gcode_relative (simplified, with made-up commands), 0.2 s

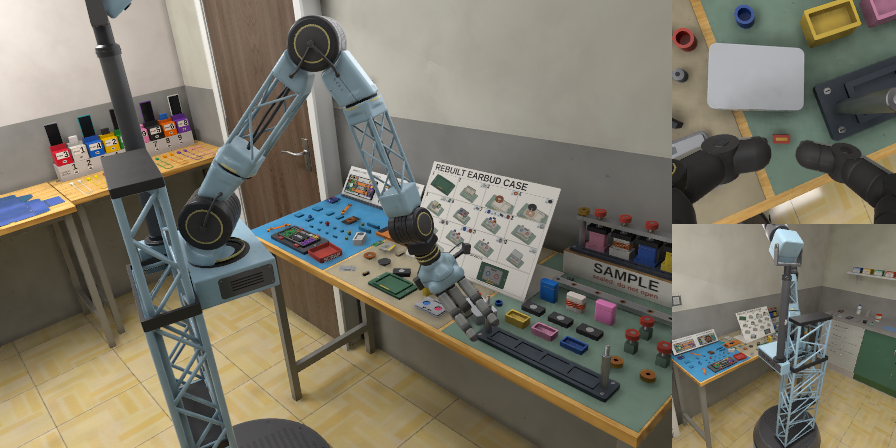R 570 -337 48, 38 -15 -91, -17 -98 9, 18, tips 0 -22 158, 30 125 157, 0 19 160, -30 125 157. Camera -138 -1312 851, 34 85 -41, 90 -42 -12

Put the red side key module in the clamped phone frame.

G91 G1 X1.7 Y-1.6 Z-7.2 A0.0 B0.0 C0.0 S18.5
